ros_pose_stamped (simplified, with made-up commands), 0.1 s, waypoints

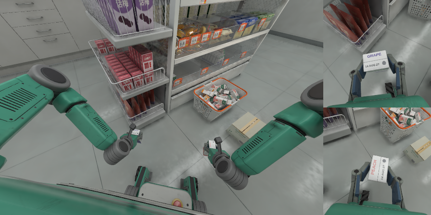R 377 -211 231, 71 0 -71, 0 -100 0, 36. L 377 213 230, 71 0 -71, 0 -100 0, 47. Base. Head 10 50. Camera 118 17 822, 63 11 -77, 17 -98 0
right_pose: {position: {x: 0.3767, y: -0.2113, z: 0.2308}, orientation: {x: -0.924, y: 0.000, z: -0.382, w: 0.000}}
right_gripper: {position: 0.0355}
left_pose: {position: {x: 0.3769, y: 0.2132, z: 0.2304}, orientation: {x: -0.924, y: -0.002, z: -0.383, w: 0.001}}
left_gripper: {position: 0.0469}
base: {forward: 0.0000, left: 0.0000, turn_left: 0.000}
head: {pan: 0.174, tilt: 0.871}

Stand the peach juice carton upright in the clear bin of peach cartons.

right_pose: {position: {x: 0.3763, y: -0.2112, z: 0.2312}, orientation: {x: -0.924, y: 0.000, z: -0.382, w: 0.001}}
right_gripper: {position: 0.0329}
left_pose: {position: {x: 0.3768, y: 0.2129, z: 0.2305}, orientation: {x: -0.924, y: 0.002, z: -0.383, w: -0.002}}
left_gripper: {position: 0.0450}
base: {forward: 0.0242, left: -0.0463, turn_left: 0.089}
head: {pan: 0.156, tilt: 0.877}
